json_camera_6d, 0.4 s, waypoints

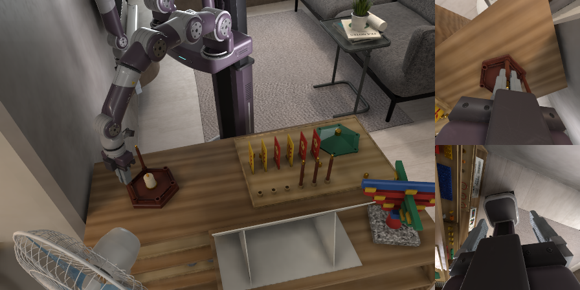R -381 -264 1507, 9 71 70, -63 -50 59, 94. L -312 114 1136, 6 76 64, -86 -29 42, 11. Base. Camera 996, -10 -71 -70
{"right": {"position": [-0.381, -0.264, 1.507], "rotation": [-0.769, 0.498, -0.401, -0.632, -0.500, 0.591], "gripper": 0.094}, "left": {"position": [-0.312, 0.114, 1.136], "rotation": [-0.507, 0.581, -0.637, -0.860, -0.287, 0.422], "gripper": 0.011}, "base": [0.000, 0.000, 0.000]}

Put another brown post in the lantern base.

{"right": {"position": [-0.381, -0.263, 1.507], "rotation": [-0.769, 0.499, -0.400, -0.632, -0.500, 0.591], "gripper": 0.094}, "left": {"position": [-0.312, 0.118, 1.142], "rotation": [-0.507, 0.581, -0.637, -0.860, -0.287, 0.422], "gripper": 0.000}, "base": [0.000, 0.000, 0.000]}
